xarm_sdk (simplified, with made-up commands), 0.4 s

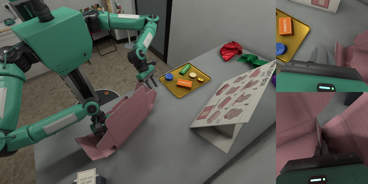R 614 -187 18, 49 -14 -86, -26 -97 1, 3. L 629 175 95, 58 -1 -82, -1 -100 0, 30. Base. Camera 933 -253 695, -46 44 -77, 77 63 -9
right.set_servo_cartesian([614.3, -186.7, 18.4, 179.5, -30.3, -14.7])
right.set_gripper_position(21)
left.set_servo_cartesian([629.3, 175.3, 95.1, 179.7, -35.1, -0.5])
left.set_gripper_position(230)
base.move(0.0, 0.0, 0.0)

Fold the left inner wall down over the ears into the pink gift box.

right.set_servo_cartesian([614.2, -186.2, 8.5, 180.7, -30.6, -15.1])
right.set_gripper_position(31)
left.set_servo_cartesian([627.3, 100.4, 128.0, 179.8, -35.2, -0.6])
left.set_gripper_position(355)
base.move(0.1, 0.1, 0.0)
